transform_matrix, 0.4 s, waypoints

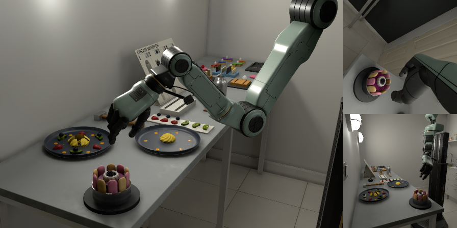R 524 459 204, 40 -14 -91, 37 93 3, 34, tips 19 20 149, 20 93 150, 8 53 90, -13 49 80. Base. Camera 35 1364 672, 33 -87 -36, -93 -37 3
matrix: -0.837 0.372 0.402 0.524 0.347 0.928 -0.135 0.459 -0.424 0.027 -0.905 0.204; gripper: 0.034; thumb: 0.019 0.020 0.149; index: 0.020 0.093 0.150; middle: 0.008 0.053 0.090; ring: -0.013 0.049 0.080
base: 0.000 0.000 0.000

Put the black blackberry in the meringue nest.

matrix: -0.840 0.367 0.401 0.516 0.340 0.930 -0.140 0.451 -0.424 0.019 -0.906 0.212; gripper: 0.035; thumb: 0.019 0.019 0.149; middle: 0.008 0.052 0.089; ring: -0.013 0.049 0.079
